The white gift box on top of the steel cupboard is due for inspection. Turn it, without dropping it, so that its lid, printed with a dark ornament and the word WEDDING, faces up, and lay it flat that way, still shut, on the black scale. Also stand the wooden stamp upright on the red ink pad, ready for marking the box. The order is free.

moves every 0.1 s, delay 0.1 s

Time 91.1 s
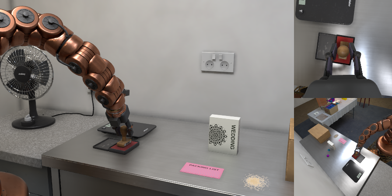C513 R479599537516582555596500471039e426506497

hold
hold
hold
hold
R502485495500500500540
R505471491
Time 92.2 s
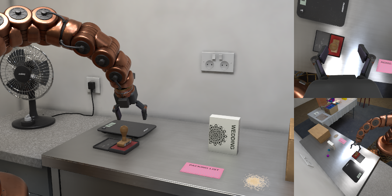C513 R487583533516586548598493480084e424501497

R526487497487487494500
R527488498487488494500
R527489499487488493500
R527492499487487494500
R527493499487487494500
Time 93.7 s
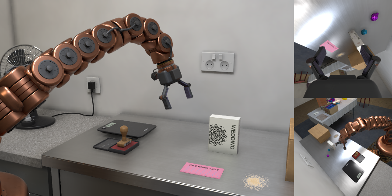C513 R532570532537593491575477562096e463513499

R528499501486488493500e509516520
R528499502486487493500e507514521
R529502502486487493500e506516520
R529502501485487493500e506522517
R528504501486487493500e508523513
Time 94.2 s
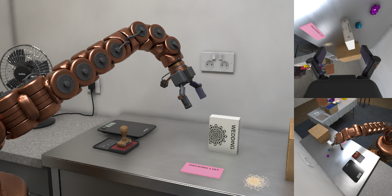C513 R547570533550584479557487581096e470523509

R527503501487488493500
R524506500489489494500
R521509500491491495500
R512505498495495497500
hold
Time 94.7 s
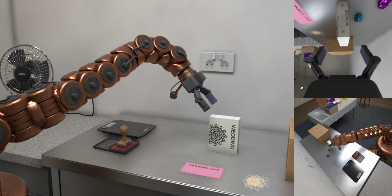C513 R559573532561574473542499591096e474534514

hold
R500500500
hold
R504504498500500500468
R511512495
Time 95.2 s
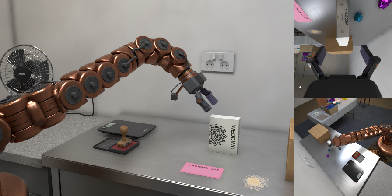C513 R560574532562573473540500592096e474534514

R518521492
R521526490
R520525491
R516519492
R511513495500500499471
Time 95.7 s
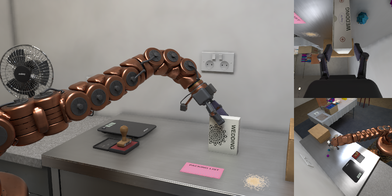C513 R570584528562574473540500591064e481544514

R506506498
hold
hold
hold
hold
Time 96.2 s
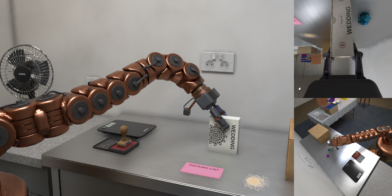C513 R572587527563573473540500592038e483548513

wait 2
R500499500500500500497
R500499500500500500497
R500500500500500500497
hold
R500498500
R498490501
R495481503499499500500
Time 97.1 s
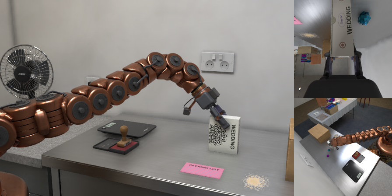C513 R572587527563573473540500592037e483548514

R486474509497495500500
R478472515494491499500
R473477516492489498500
R472484518492488499500
R470489518492488499500
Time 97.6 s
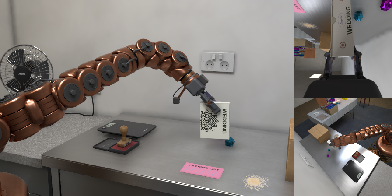C513 R562574534568569475528508596037e474534514

R466490521491487499500
R462493524490486499500
R461494524490485499500
R462496525490485498500
R462498525490485498500
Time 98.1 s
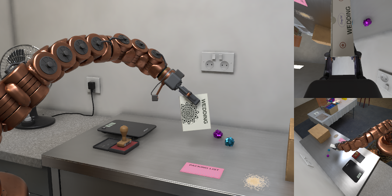C513 R544570545576562482503524597037e453520519

R461499526490485499500
R461501525490485499497
R461501526490485498500
R462504525490486498500
R462502525490486498500
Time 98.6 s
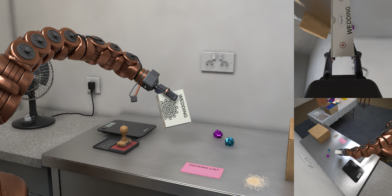C513 R525570557582557492481540590037e430516525

R462505525489485499500
R462506526489485499500
R461506525490485498500
R462507525490485498500
R462508526490485498500
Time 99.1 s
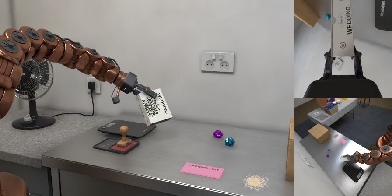C513 R502573571585553506459558570037e409518530

R464511524490486499500
R467511521491487499500
R472511519493489499500
R477512515495492499500
R485511510497495500500
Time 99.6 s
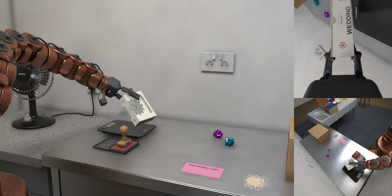C513 R485579583584551517447570549037e394521532

R494506504
R499502500
hold
hold
R501507500
R500514500
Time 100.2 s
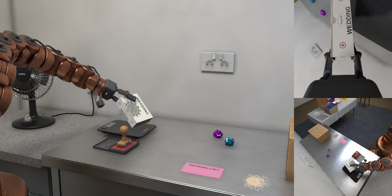C513 R482581584583552519446570546037e392523533

R500516499
R500512499500500500521
Re503500502
R500502500
hold
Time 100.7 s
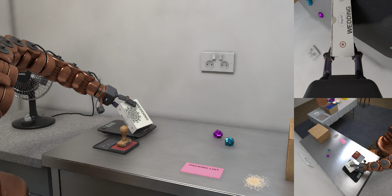C513 R482587584584552519446570546041e392527534

hold
hold
R500500501500500500538
R498505503
R496512506
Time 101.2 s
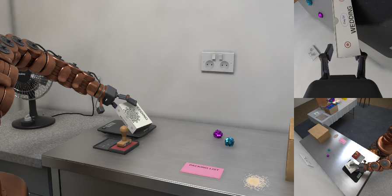C513 R482587584583552519446570546059e392526534

R495517507
R494518507e500510508
R495517505
R495516504e500506506
R495510503
